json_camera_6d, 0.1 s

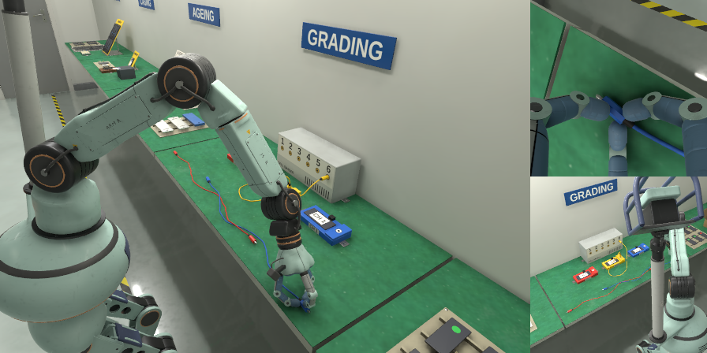R 92 311 821, 21 97 6, -41 4 91, 14, tips 0 -18 131, 12 6 132, -12 6 132. Base. Camera 686, 2 -86 -50
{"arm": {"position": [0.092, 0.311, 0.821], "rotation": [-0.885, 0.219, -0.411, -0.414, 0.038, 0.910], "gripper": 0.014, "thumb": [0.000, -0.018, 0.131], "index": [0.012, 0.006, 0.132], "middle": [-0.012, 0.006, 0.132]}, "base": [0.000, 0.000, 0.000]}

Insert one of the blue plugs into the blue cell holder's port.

{"arm": {"position": [0.091, 0.310, 0.819], "rotation": [-0.885, 0.217, -0.412, -0.415, 0.033, 0.909], "gripper": 0.000, "thumb": [0.000, -0.015, 0.131], "index": [0.008, 0.004, 0.130], "middle": [-0.007, 0.005, 0.130]}, "base": [0.000, 0.000, 0.000]}
